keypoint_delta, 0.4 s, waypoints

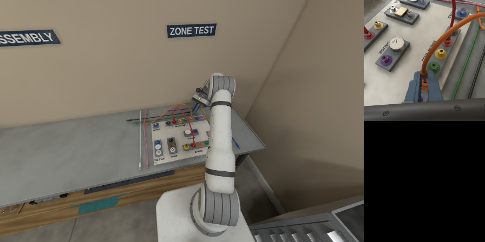R 79 584 652, -52 70 -49, -70 -2 72, 10. Base. Head -13 46. Camera 675, 0 72 70, 100 0 0

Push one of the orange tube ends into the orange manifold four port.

R502516500493499507507500493 B500500500
